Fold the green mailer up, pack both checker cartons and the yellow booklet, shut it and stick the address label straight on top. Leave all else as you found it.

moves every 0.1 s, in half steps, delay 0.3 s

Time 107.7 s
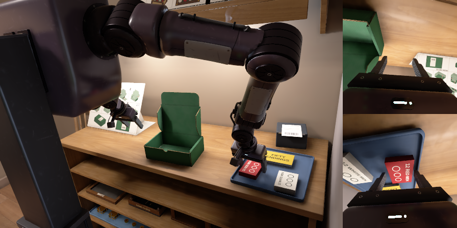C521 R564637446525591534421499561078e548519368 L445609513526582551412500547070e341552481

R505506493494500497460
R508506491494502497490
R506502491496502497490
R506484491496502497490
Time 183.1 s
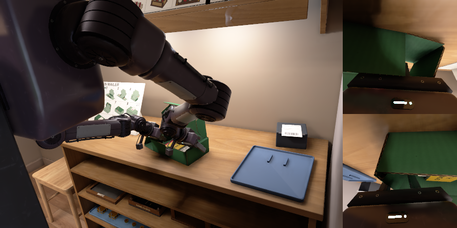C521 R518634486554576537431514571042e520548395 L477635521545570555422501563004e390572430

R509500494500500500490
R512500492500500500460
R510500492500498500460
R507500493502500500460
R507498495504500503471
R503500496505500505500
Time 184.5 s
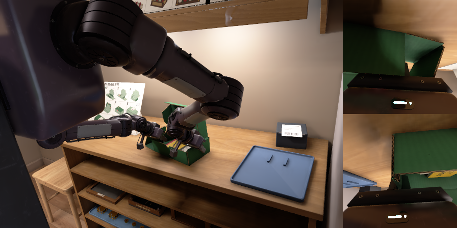C521 R521634484546577545430501571009e527545389 L478635521545571555423500564004e390572430

R509500494498502498500
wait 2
R506504499500502500508
R505508505
R505514505
R504518503
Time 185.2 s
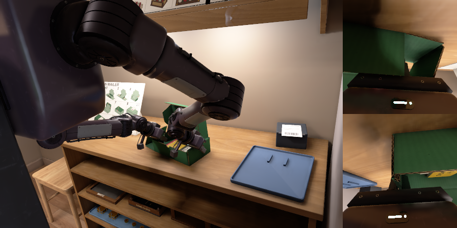C521 R521634483546577545430501571008e527545389 L478635521545571555423500563004e390572430

R504524503500502500500
R504526503500502500508
hold
hold
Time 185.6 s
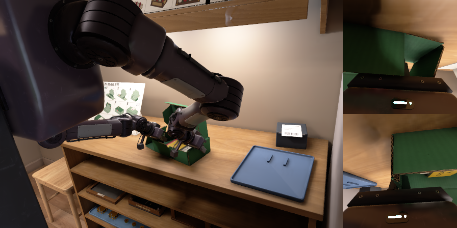C521 R521635484546576545430500571009e526546389 L478635521545571555423500563004e391572431

hold
R502522500
R502526500
hold
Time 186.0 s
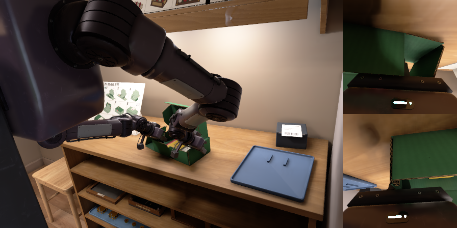C521 R521636484545577545430499571010e526546389 L478635521545571555422500563004e391572431

R502524500501500496500
hold
hold
hold
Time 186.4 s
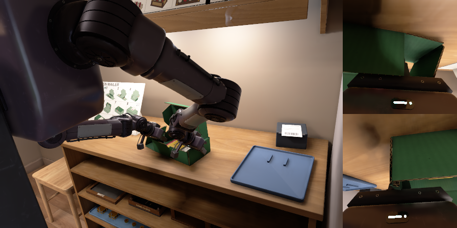C521 R521637484545577545430499572010e525547390 L478635521545571555422500563004e391572431

R504528503
R503530505501498496500
R503530505
hold
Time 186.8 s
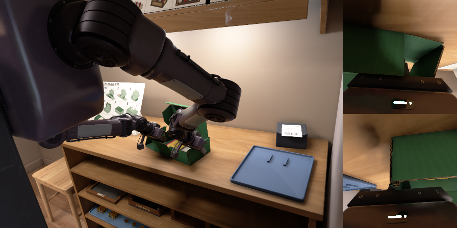C521 R521637484545578544430500571010e525547390 L478635521545571555422500563004e391572431

hold
hold
hold
hold
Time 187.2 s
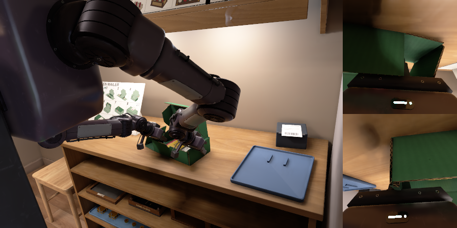C521 R521637484544578544429500571010e525547390 L478635521545571555422500563004e391572431

R504522503
R504514503
R504506503
R504500503
R504492503
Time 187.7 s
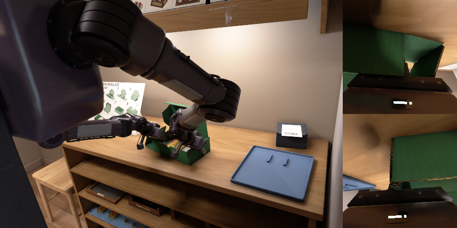C521 R521637484544578544429500571010e525547390 L478635521545571555422500563004e391572431

R504486503
R502488502
hold
hold
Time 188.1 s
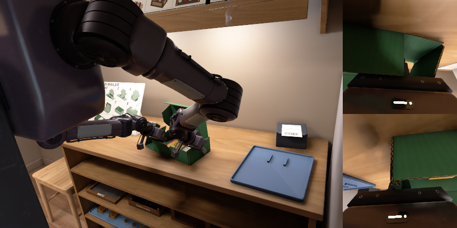C521 R521636484544578545429500570010e526546389 L478636521544571555422500563004e390572430

R502500500502502498490
R502502502502500498500
R502504502e498496512
R501504504
R503504505
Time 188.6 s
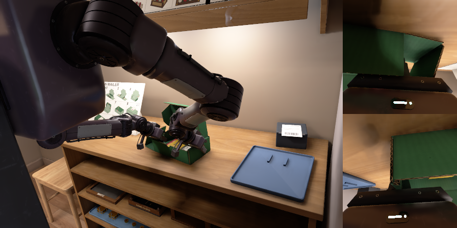C521 R522635485545577545429500570010e526546389 L477636521545571555422500563004e390572430

R502506502500500498500
R502510502
R502512502
hold
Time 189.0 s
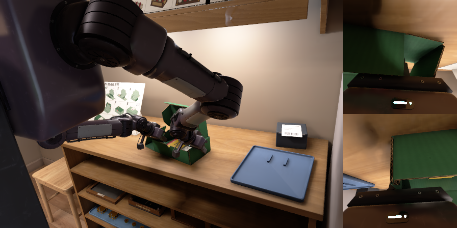C521 R522636485544577546428500569009e526545390 L478636521544571555422500563003e390572430

R502512502
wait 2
L494508501500498500519
L494506501
L494502501
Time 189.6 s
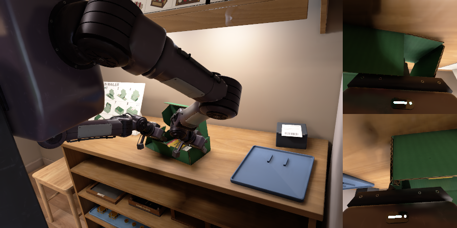C521 R522636486544577546428500569009e526545391 L478636521544571555422500563003e391572431

R502512500 L494498501
hold
hold
hold
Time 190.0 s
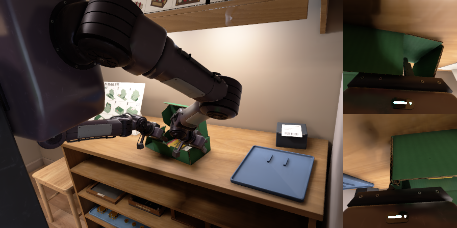C521 R522636486544577546428500569009e526545391 L477635521544571555422500562022e390572431

hold
hold
hold
hold
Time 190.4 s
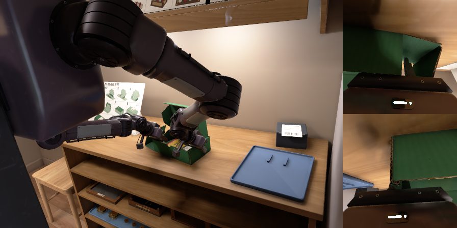C521 R522636486544577546428500569009e526545391 L477635521544571555422500562022e390572430

L500502502
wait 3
L500500498495504505500
L503500496486508512500
R500512498 L504498499481512517500
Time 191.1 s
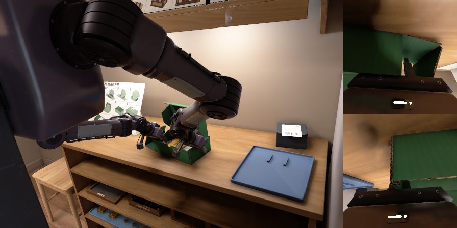C521 R522636486544577546428500569009e526545391 L477635521543571555422500562022e390572430

L507500497478512518500
L504504499478508518500
L502508498481504517500
hold
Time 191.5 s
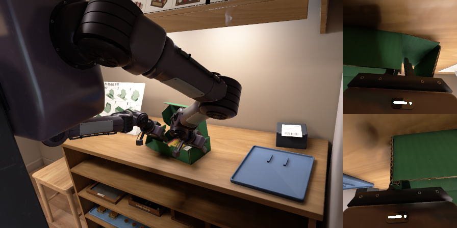C521 R522636486544577546428500569009e526545391 L477636521540579546425499566022e392571434

hold
L498500500
hold
L500500500500500500534
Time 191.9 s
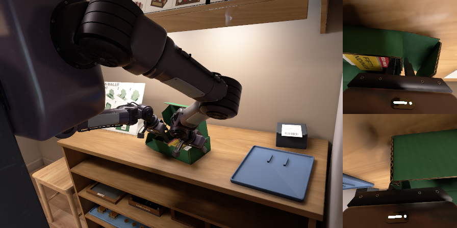C521 R522636486544577546428500569009e526545391 L478637521532588534427500569022e398568439

hold
hold
hold
hold
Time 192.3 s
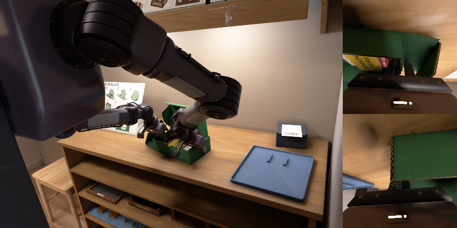C521 R522636486544577546428500569009e526545391 L478637520532588534427500569022e398568439

hold
hold
L505500495
L510500490
L515500486
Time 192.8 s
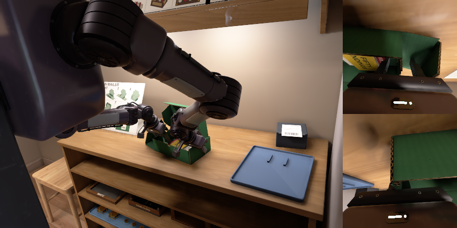C521 R522636486544577546428500569009e526545391 L478637521532588534427500569056e398568439

L513500484
L513500484
L510498488
L503484496
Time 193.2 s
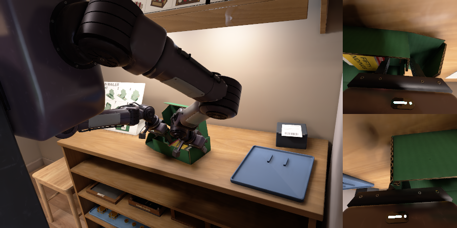C521 R522636486544577546428500569009e526545391 L480637518532588534427500569056e398568439

L495464503
L489448502502500498500
L488440498503500496500
L491434496503500496500
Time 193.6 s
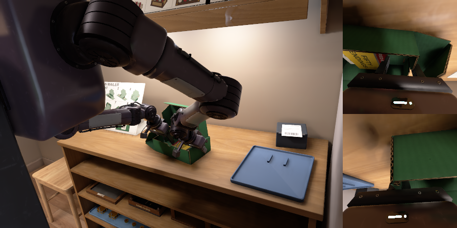C521 R522636486544577546428500569009e526545391 L482636517532588534428500569056e399568438

L491432496505500497500
L491436496505500497500
L490448498503500496500
L494470499
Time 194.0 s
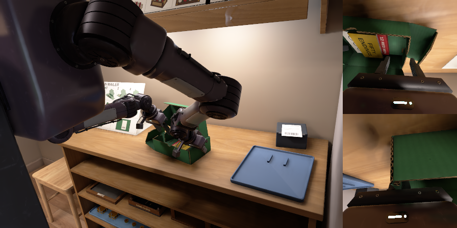C521 R522636486544577546428500569009e526545391 L480620516534587536428500569056e395570435

hold
hold
L500498500
L496500501502498498500
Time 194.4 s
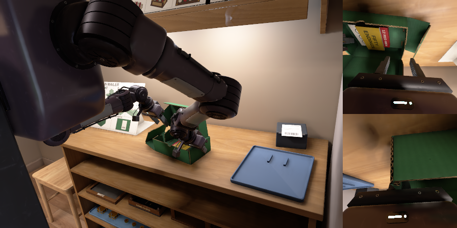C521 R522636486544577546428500569009e526545391 L478611516536585538428500569056e392571433

L486502508501494496500e487500506
L475506516500492492500e476500510
L463506524500490488500e464502509
L453508522499486486500e453504510
L443508520497484483500e443502510
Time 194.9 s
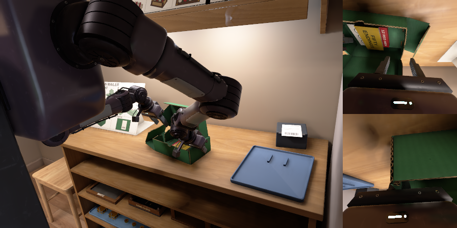C521 R522636486544577546428500569009e526545391 L477612516536585539426501567056e391571433

L438506515494486480500e437498511
L436506506490488480500e435494512
L436506496485490481500e435492512
L436506486483490485500e439490511
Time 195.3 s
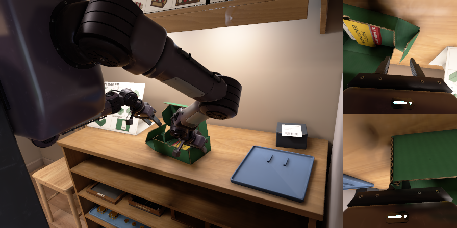C521 R522636486544577546428500569009e526545391 L467613521541581542420509559056e380572435

L441504481480492488500e443488510
L449502478481494490500e453486510
L457502480483494493500e464488507
L468502484487496495500e476490508
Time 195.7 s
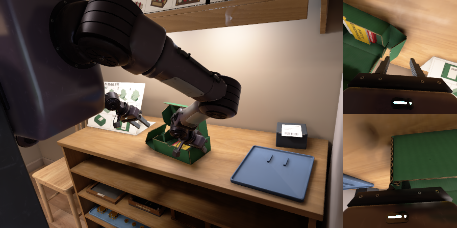C521 R522636486544577546428500569009e526545391 L452615521549579538418526550056e365570437

L483500491e489494506
L495500495498500500500e499498506
hold
hold
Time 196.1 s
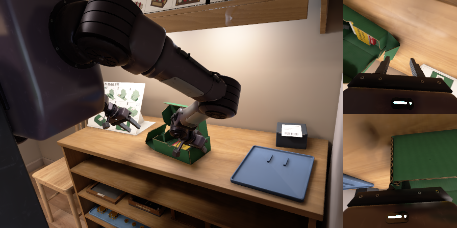C521 R522636486544577546428500569009e526545391 L443615517552580531418537543056e356568438

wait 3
L502498498
hold
hold
L500498498500500500460
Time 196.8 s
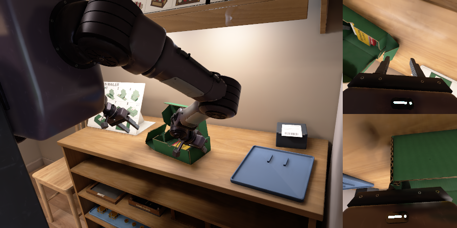C521 R522636486544577546428500569009e526545391 L442615516552580530418538542056e355568438

R500508498 L500498498500500500460
R502504498 L500500498500500500460
R502502500 L500500500500500500460
R504498501502498498500 L500498498500500500461
R500498498502492498500 L500498498
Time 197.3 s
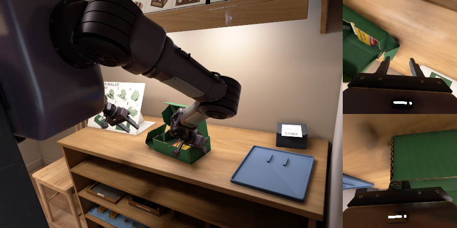C521 R522636486544577546428500569009e526545391 L442615516552580530418538542047e355568438

R495498493500484498500
R490498490500476498500
R488498490502470498500 L500500498
R487498492502470498500 L502516502499500496500
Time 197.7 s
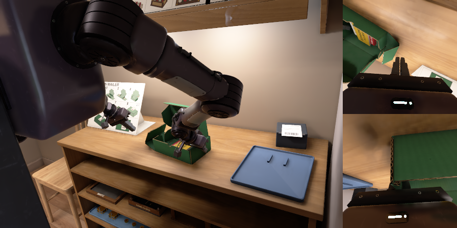C521 R523636487542577548425500566009e527545390 L442615517552580530418538542000e355568438

R489500492502476498500 L505532507496500491500
R493504495 L506542511494500491500
R498510498500496498500 L506542511494500489500
L506542511494500489500
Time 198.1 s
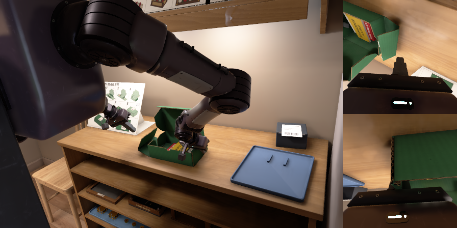C521 R520636485532577555413500550009e531541387 L443618517554579529418540542000e355568438

L506536511496500491500
L505522507497500495500
L502506500
hold
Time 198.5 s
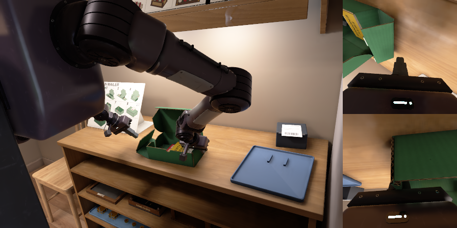C521 R520636485530577556411500546009e532540387 L444627520560576525422548540000e359568440

hold
L508518500
L518536499500502500500
L523540496
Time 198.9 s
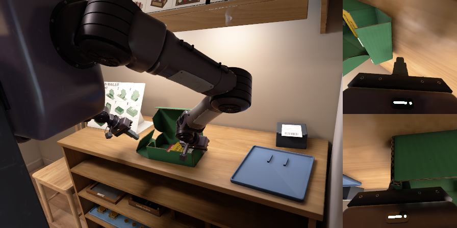C521 R520636485530577556411500546009e532540387 L444629521561575524423550539000e360568441

L523534496
L527522489
L529504485500500498500
L525488486496500491500
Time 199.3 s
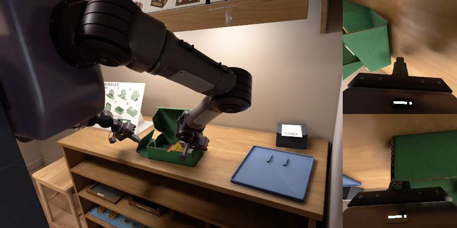C521 R520636485530577556411500546009e532540387 L448637520561575523423550540000e364568442

L521476488491500484500
L521468488490500478500
L525466486488500475500
L527468485488500477500
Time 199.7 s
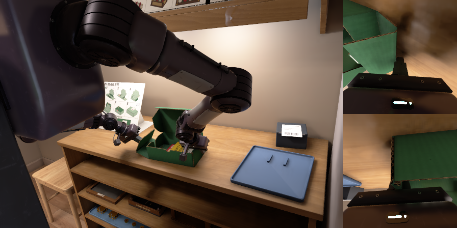C521 R520636485530577556411500546009e532540387 L454637518564574522425553539000e367569442

L530470483491500482500
L532474482494500489500
L530478483495500493500
L521486488499502496500
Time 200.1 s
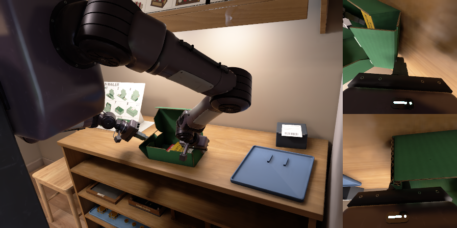C521 R520636485530577556411500546009e532540387 L459631516575564516435568534000e369570441

hold
R498510498
hold
L500498498500500500540
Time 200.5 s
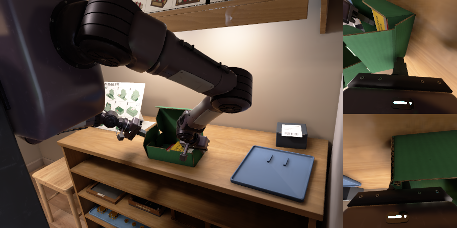C521 R520636485529577556411500546009e532540387 L464626513579560514439573532000e371570440

L500498498500500500540
L502498498500500498540
L502498498500500498540
L500498498500500500540
L500496498500500500528
hold
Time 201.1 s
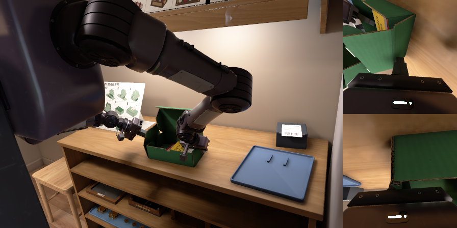C521 R520636485529577557411499546009e532540387 L464627513579559514440573532007e371570440

hold
hold
hold
hold
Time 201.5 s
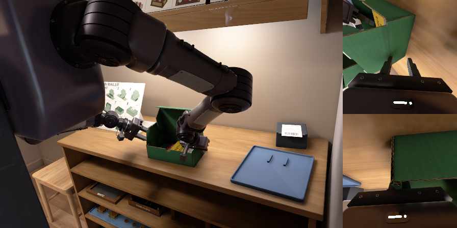C521 R520636485529577557411499546009e532540387 L464627512579560514439573532041e371570440

hold
L504496501
L513492498505494495500
L525486497512486492500
L532482494514484490500
L536480493514486490500
R492510499 L533488488512492500500
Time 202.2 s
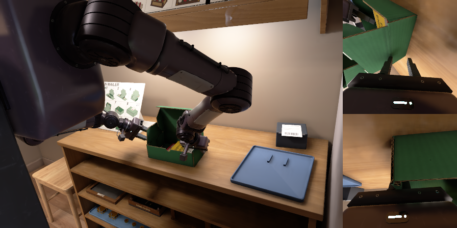C521 R520636485529577556412499547009e532540387 L465626513580558519440573531040e371571438

L532500482510500512500
L532508480512504523500
L531510477513504527500
L531512475515506529500
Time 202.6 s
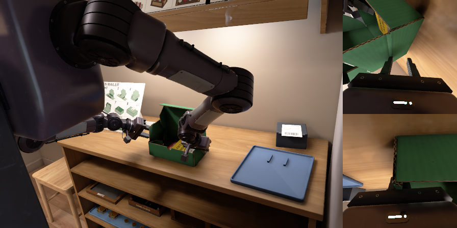C521 R521636484529577557412498548010e532540386 L469623513577554533437571532039e372573430

L531516473514506531500
L531516475514506531500
L533522474514506533500
L533528476516504536500
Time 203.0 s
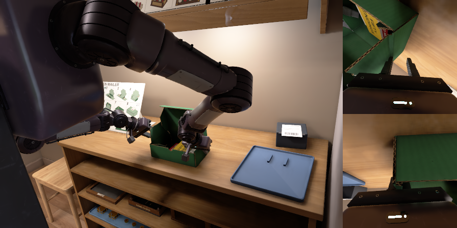C521 R523636484532577555413502549010e532540386 L470625513564565540423551538038e372573429

L529540475514506535500
L527550475511506537500
R502502502500500500500 L504504503498500500500
L503506505492502490500
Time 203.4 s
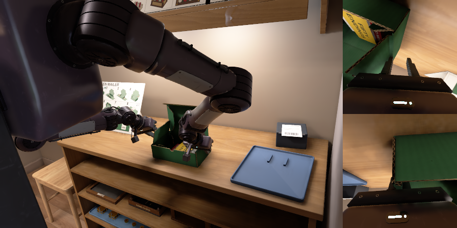C521 R524636483533577554413502550009e532540386 L471624513549572550414528543037e373573432

R502502502 L508504501498502498496
hold
hold
hold
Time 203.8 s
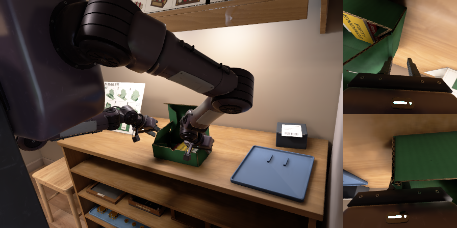C521 R526636484534577554414502551009e532541386 L472624514547572551414526544041e373573433

hold
hold
hold
hold
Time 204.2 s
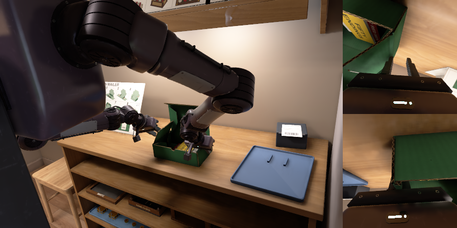C521 R526636484534577554414502551009e533540386 L472623514547572551414526544036e373573433

hold
hold
hold
hold
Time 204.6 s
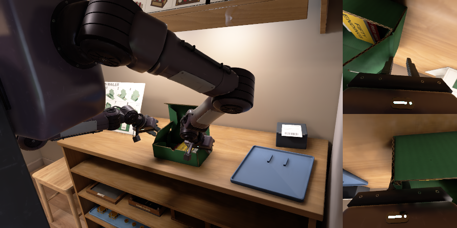C521 R526636483534578553414502551009e533540386 L472623514547572551414526544036e373572433

R492506499 L498504498493506495518
R492508499 L500500502486510487500
R492512499 L502496509483512481500
R492514499 L504490511480514474500
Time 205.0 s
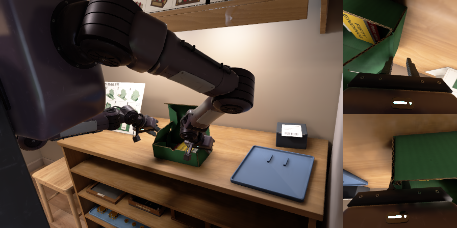C521 R526636483534578553414502551009e533540386 L472623514548572551414526544036e373572433

L512482502479510470500
L522482492480504466500
L521488488480500468500
L523486486482500468500
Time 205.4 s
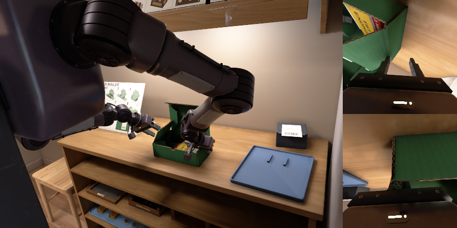C521 R526636484533578554414501551009e532541385 L473622515564568536424546546054e375573433

L521490488484500475500
L516496489489500484500
L516506489496500491500
L512514492
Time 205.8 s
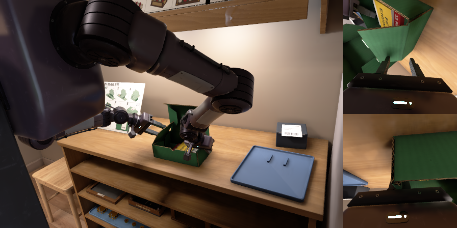C521 R526636484533577554414502551009e532541386 L477619513579556526438569538054e379573432

L507512495
hold
hold
L498502500
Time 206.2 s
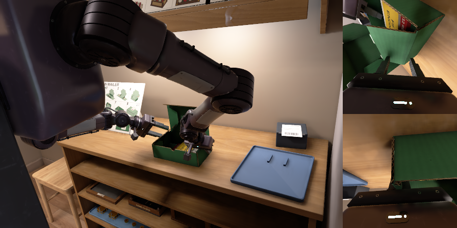C521 R525636484533578554414502551009e532541386 L480621511582552524443574536054e381573432

L500504500
L500512498
L503520496500500502500
L505524497503500507500
